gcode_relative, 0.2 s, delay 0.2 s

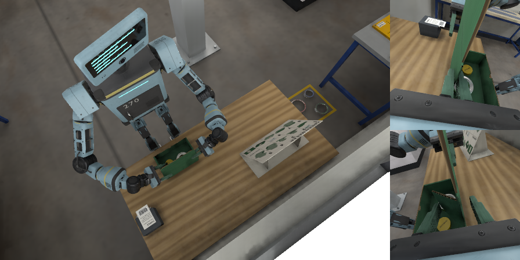R 466 -79 163, 2 88 -47, 100 -2 -1, 61. L 477 89 165, -4 -88 -47, -100 3 2, 7. Base. Camera 823 -4 1435, -35 14 -93, 53 84 -7

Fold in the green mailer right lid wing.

T1 G91 G1 X0.4 Y-0.3 Z-0.1 A0.0 B0.0 C0.0 S20.6
T2 G91 G1 X-0.1 Y0.0 Z0.0 A-0.1 B-0.4 C0.2 S46.5
